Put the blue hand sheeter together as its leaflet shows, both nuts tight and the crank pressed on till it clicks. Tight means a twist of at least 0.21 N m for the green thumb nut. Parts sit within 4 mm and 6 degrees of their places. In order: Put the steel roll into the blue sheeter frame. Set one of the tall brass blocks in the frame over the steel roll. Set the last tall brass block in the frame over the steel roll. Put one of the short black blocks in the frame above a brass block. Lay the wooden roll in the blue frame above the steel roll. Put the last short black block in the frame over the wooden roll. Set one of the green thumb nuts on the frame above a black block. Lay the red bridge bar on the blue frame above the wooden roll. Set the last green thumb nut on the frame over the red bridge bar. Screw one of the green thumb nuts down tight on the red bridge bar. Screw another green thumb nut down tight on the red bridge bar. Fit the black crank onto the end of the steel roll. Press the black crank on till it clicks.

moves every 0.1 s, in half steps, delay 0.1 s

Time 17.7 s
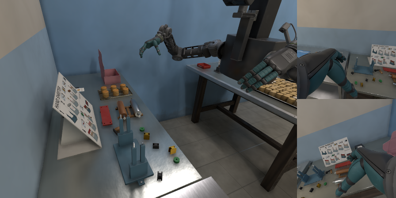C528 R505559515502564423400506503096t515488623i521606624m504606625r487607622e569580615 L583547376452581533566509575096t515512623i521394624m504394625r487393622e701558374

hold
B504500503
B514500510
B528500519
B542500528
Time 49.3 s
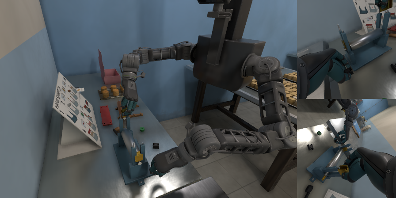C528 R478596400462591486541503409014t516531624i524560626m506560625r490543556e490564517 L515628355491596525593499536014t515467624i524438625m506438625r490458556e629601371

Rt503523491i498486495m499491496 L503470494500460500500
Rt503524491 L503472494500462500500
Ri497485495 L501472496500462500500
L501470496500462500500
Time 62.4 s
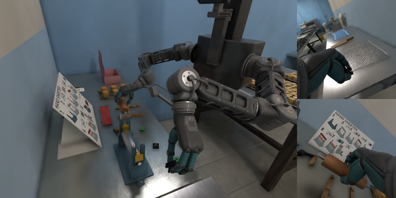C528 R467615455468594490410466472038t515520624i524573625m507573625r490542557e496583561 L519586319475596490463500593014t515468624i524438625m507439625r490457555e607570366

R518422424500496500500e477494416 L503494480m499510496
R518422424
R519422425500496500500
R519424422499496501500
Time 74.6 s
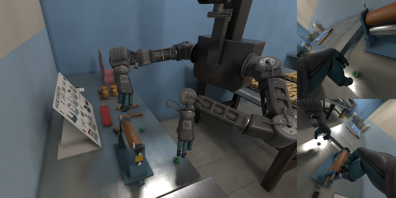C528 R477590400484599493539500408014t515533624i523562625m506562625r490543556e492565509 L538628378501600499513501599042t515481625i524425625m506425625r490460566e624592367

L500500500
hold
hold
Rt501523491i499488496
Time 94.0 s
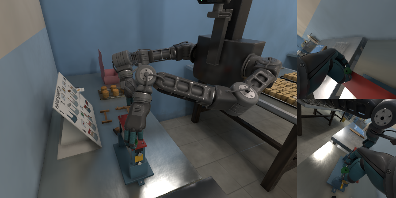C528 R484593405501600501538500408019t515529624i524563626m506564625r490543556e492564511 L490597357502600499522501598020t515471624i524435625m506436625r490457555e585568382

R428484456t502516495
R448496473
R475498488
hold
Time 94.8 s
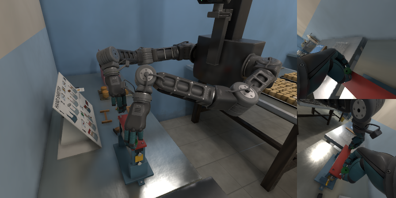C528 R473591398500600500538500407020t515529624i524563626m506564625r490543556e496560500 L490597357502600499522501598020t515471624i524436625m507436625r490457555e585568382

R497514500e499500501 Lm500507498
R496524499499500499500e499504501
R497524500
R500518500
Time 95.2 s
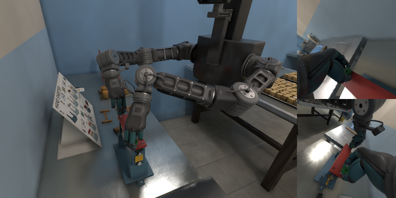C528 R473595398501600499538499407020t515529624i524563626m506564625r490543556e496561501 L490597357502600499522501598020t515471624i524435625m507436626r490457555e585568382

R500516500t502517495
R500518500
Lt502485496i499508497
Lt502483495i499509497m499508497
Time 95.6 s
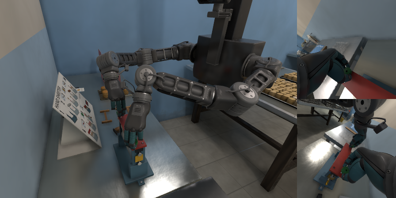C528 R473596398501600499538499407019t514529624i524562626m506564625r490543556e496562501 L490597357502600499522501598020t515471625i524436625m507436626r490457555e585568382

Lt502482495i499510497
Lt502481494
Lm500508496
R501506501 Li498509497
R500498500500500500500 Lt502487497i498506498m500506498
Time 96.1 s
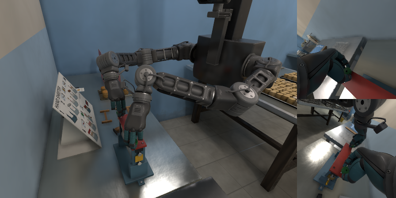C528 R473595398501600499538499407019t514529624i524563626m506564625r490543556e496562501 L490597357502600499522501598019t515470624i524436625m506437625r490457555e585568382

R503498503 Li498507498
R506498506 Lt502486496
R506502506
R503504503 Lt502486496
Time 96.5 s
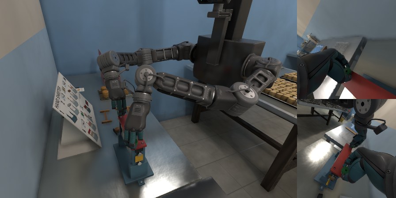C528 R474595399501600499538499407019t514529624i524563626m506564625r490543556e495562502 L490597357502600499522501598020t515470625i524436625m506436625r490457555e585568382

R500504500 Lt502487497
R499504501
R499504501501500501500
hold
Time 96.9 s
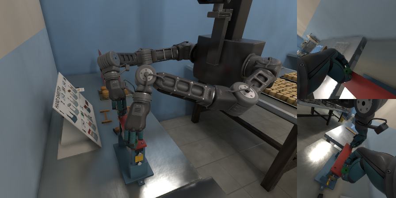C528 R473596399501600499538499407019t514529624i524563626m506564625r490543556e495562502 L490597357502600499522501598020t515471625i524436625m506437625r490457555e585568382

R499500499 Lt501487497i499507498
Lt501488497m501505498
R501500499
R504500499 Lt501489497
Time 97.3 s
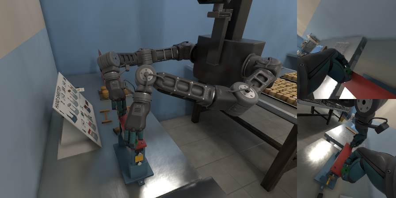C528 R473596399500600499538499407020t514529624i524563626m506564625r490543556e495562501 L490597357502600499522501598020t515471625i524436625m507436625r490457555e585568382

R506500500 Li499506498
R506500503
R503500506
R500500506
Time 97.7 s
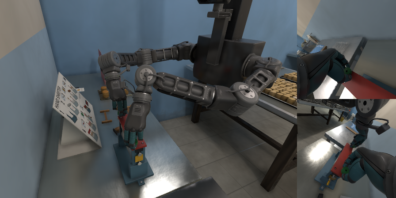C528 R474596399500600499538499407019t513529624i524563626m506564625r490543556e495562502 L490597357502600499522501598020t515471625i524436625m507436625r490457555e585568382

R497500506 Lt501487496i499507498
R496500504t505516495 Lt502486496m499506498
R494500503
R494500500 Lt502485496i498508498m500507498
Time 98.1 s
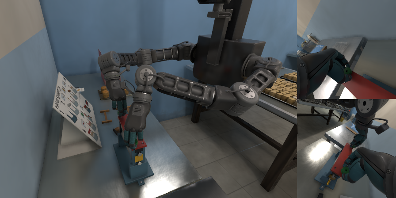C528 R473596399500600499538499407019t515530624i524563626m506564625r490543556e495562502 L490597357502600499522501598020t515471625i524436625m506436625r490457555e585568382

R497500497
R500500497t502517495i498488496
R503500497 Lt501486496
R504500499
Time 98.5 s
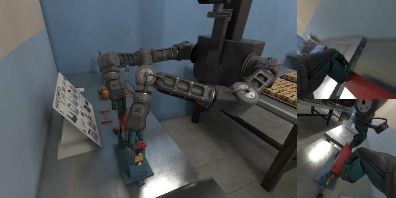C528 R473596398500600499538499407019t516529624i524563626m506564625r490543556e495562501 L490597357502600499522501598020t515471625i523436625m507436626r490457555e585568382

R503504500
R501508501
R500510503
R500508503
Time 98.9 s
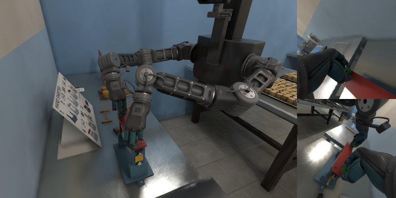C528 R474597398500600499538499407019t515529624i524563626m506564625r490543556e495563502 L490597357502600499522501598020t515471625i523436625m507436626r490457555e585568382

R500506503
hold
hold
R500502503501536499500 L500500500500536500500t502485496m499507497
R500502503500572497500 L500500500500572500500e556512451
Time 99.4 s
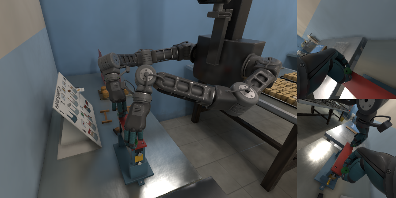C528 R473597398500600499536499407019t515529624i524563626m506564625r490543556e494563504 L490597357502600499524501597020t515471625i523436625m507436626r490457555e586568380

R503502503499590499500 L501500501500590500500t503483495
R503502503500590497500 L500500500500590500500t501482495i499509497m500508497
R501502504500584497500t503513496i499492497m500493497e497514511 L500500500501584501500t500485496i499507498m500506498
R500502503499556499500t501505499i499497499m500497499 L500498500501556501500t500494499i500503499m500502499
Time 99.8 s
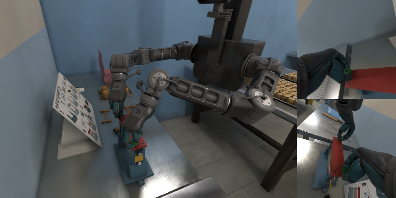C528 R474597399501600499475499403019t514530624i524563626m506565625r490543556e491563511 L490598357502600498576500565019t516471625i523436625m506437625r490457555e598571371

R500502503500524500500t500499500i500501500m500501500 Lt500501500i500499500m500499500
Rt501497500i500503500m500502500 L499500501500504500500t500503500i500497500m500497500
Rt501495500i500504500m500504500 Lt500505500i499495500m500495500
Rt501492500i499508499m500506499r500499504 L501500501t500506499i500492500m500492499r500502504
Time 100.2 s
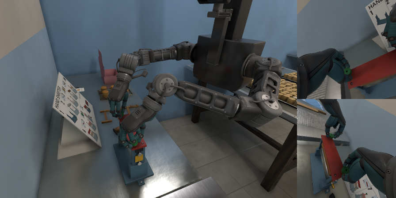C528 R474598399501600499459499409025t514527624i524566626m506568625r490543556e492565511 L490598357502600498586500551026t516474625i524433625m506434625r490457555e599571371

Rt501495500i499508499r500498506 Li500496501m501493500r500503506
Ri500504500m500502500r500497507 Lt500502500i500498500m501497500r500503507
R499498499i501500500r500499505 L500500497r500501506
R483502497501500501500i500498500r500500504 L502504482501500501500r500500505
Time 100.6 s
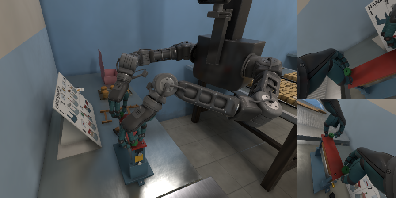C528 R473598399501600499458499409036t515522624i524573625m506572625r490540563e492565511 L490598357502600498586500551035t515478625i523429625m507428625r490460563e599571371

R466504497503498500500 L503506466
R462504490 L499506459501500501500
R468502484 L490500465
R477500486 L487500479
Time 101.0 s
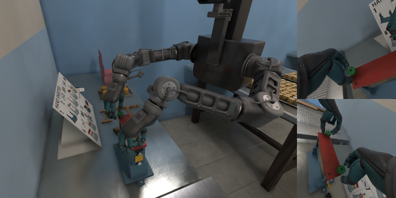C528 R467598398501600500459501409035t515522624i523571625m506572625r490540566e493564507 L490598350501600499586500551035t515478625i523428625m507429625r490460566e598571371

R489500491 L490500490
R496500496 L496500496500500500500
hold
R501500499
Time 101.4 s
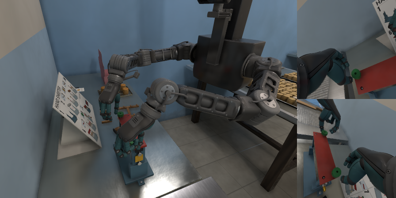C528 R465598396501600500459501409035t515522624i523571625m506572625r490540566e494564506 L488598348501600499586500551035t515478625i523428625m507429625r490460566e597570372

hold
hold
R524500504 L477500503
R544498505501502501500 L458498505500502500500
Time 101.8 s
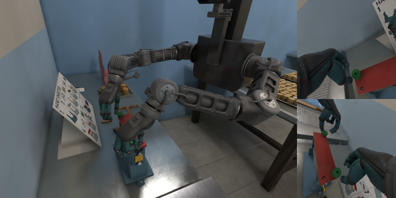C528 R467598396501600500459500409035t515522624i523571625m506572625r490540566e493564506 L487598348501600499586500551035t515478625i523428625m507429625r490460566e595570373

R548498498 L453498521
R541498482t503500501 L467500532
R529500466t505502501 L488500542t505499500
R510500459t506506500 L510504544t506503500
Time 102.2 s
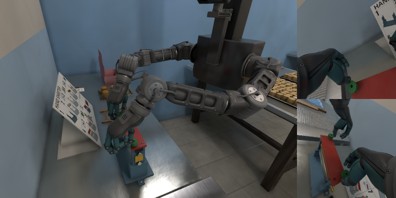C528 R475598392500600501459501409042t514515625i523571625m506572625r490540566e494564505 L480597355500600499587500550028t514472624i523428625m507429625r490460566e589568378

R486500463t505509500 L532506530t505506501
R469498474t502511499 L542504512t502508501e543514469
R459498495t499510499 L541504488t499509501
R457498514t496507499 L531502469t496507501
